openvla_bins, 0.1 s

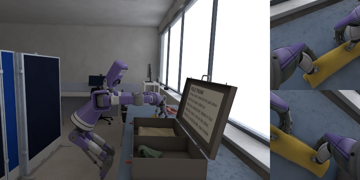R 240 295 1706, -50 86 13, 86 50 8, 23, tips 16 28 124, 21 66 125, 4 66 125, -13 65 121. L 234 276 1844, -43 88 -18, -90 -43 5, 24, tips 15 -27 124, 21 -66 125, 4 -66 125, -13 -66 122. Base. Camera 543, 3 -99 -12

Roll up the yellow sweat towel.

129 127 128 127 129 120 74 127 126 129 128 128 128 128 128 128 128 129 128 129 127 128 127 129 119 70 128 128 128 128 128 128 128 126 128 128 128 128 128 128 128
